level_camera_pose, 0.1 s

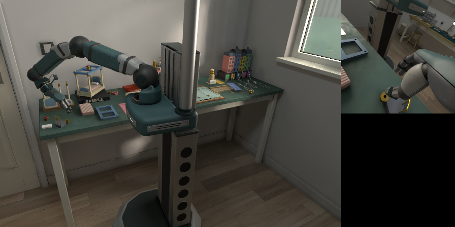R -568 584 1190, 20 95 23, 76 -1 -65, 45, tips 15 17 124, 21 77 126, 4 77 125. Base. Camera 1479, 1 45 89, 100 -3 0
R358646548520595523576499435045t500500500i500500500m500500500 B500500500

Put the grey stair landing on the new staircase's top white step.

R355653550520595523576500435046
